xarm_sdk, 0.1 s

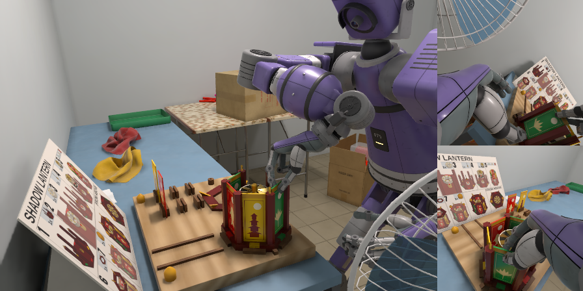R 436 98 169, 41 15 -90, 48 -87 8, 0, tips 15 41 124, 23 54 125, 7 53 126, -11 43 55. L 340 229 113, 56 -82 -7, -81 -57 11, 70, tips 15 -4 124, 21 -89 126, 4 -89 125, -12 -90 122. Base. Camera 777 644 486, -33 -89 -32, -93 37 -5
right.set_servo_cartesian([435.9, 97.6, 169.4, 175.1, -25.8, 31.1])
right.set_gripper_position(0)
right.move_thumb(14.9, 40.6, 123.9)
right.move_index(23.4, 53.8, 125.0)
right.move_middle(6.8, 53.3, 125.5)
right.move_ring(-10.8, 43.2, 55.4)
left.set_servo_cartesian([340.1, 229.4, 113.1, 124.3, -82.5, 0.4])
left.set_gripper_position(618)
left.move_thumb(14.9, -4.5, 124.3)
left.move_index(21.0, -89.4, 125.6)
left.move_middle(4.1, -89.2, 125.4)
left.move_ring(-12.4, -90.3, 121.6)
base.move(0.0, 0.0, 0.0)

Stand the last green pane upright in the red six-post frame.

right.set_servo_cartesian([435.8, 97.1, 160.8, 175.1, -25.9, 31.1])
right.move_thumb(15.4, 48.6, 121.4)
right.move_index(22.9, 50.3, 123.5)
right.move_middle(6.3, 48.8, 123.5)
right.move_ring(-10.8, 43.2, 55.3)
left.set_servo_cartesian([340.2, 229.4, 113.2, 124.3, -82.5, 0.4])
left.set_gripper_position(617)
left.move_thumb(15.2, -4.7, 123.9)
left.move_index(21.0, -88.8, 125.6)
left.move_middle(4.1, -89.2, 125.2)
left.move_ring(-12.5, -90.2, 121.6)
base.move(0.1, 0.0, 0.0)
